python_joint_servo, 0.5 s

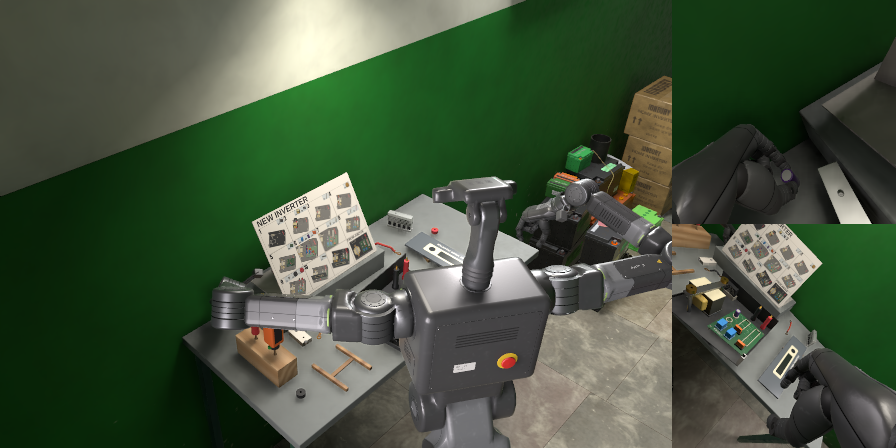R joints 67 89 -55 116 107 -65 -20, 372 -350 271, 0 0 -100, 71 71 0, 23, tips 15 21 124, 15 73 126, 7 43 74, -10 40 66, -21 40 59. L joints 85 72 -120 77 71 -19 58, 503 531 34, 12 -21 -97, -88 -47 0, 4, tips 15 -32 124, 16 -59 125, 6 -44 68, -10 -40 60, -21 -39 54. Torso joints 366. Base. Camera -972 499 1375, 80 -16 -57, -20 -98 -1
right.servo_j([1.166, 1.562, -0.961, 2.023, 1.861, -1.138, -0.348])
right.gripper.move(0.023)
right.move_thumb(0.015, 0.021, 0.124)
right.move_index(0.015, 0.073, 0.126)
right.move_middle(0.007, 0.043, 0.074)
right.move_ring(-0.010, 0.040, 0.066)
right.move_little(-0.021, 0.040, 0.059)
left.servo_j([1.490, 1.256, -2.093, 1.340, 1.236, -0.338, 1.015])
left.gripper.move(0.004)
left.move_thumb(0.015, -0.032, 0.124)
left.move_index(0.016, -0.059, 0.125)
left.move_middle(0.006, -0.044, 0.068)
left.move_ring(-0.010, -0.040, 0.060)
left.move_little(-0.021, -0.039, 0.054)
torso.move(0.366)
base.move(0.000, 0.000, 0.000)

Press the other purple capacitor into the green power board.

right.move_index(0.015, 0.073, 0.125)
right.move_little(-0.021, 0.039, 0.058)
left.servo_j([1.621, 1.433, -2.007, 1.654, 1.072, -0.586, 1.118])
left.gripper.move(0.000)
left.move_thumb(0.017, -0.052, 0.117)
left.move_index(0.019, -0.039, 0.117)
left.move_middle(0.006, -0.044, 0.064)
left.move_ring(-0.010, -0.041, 0.057)
left.move_little(-0.021, -0.041, 0.051)
